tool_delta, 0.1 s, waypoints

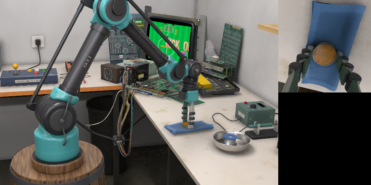R 231 685 1685, 0 100 0, 33 0 -94, 48. Camera 715, 0 31 95, 100 -1 0

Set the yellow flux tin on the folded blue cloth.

R500501499500501500518
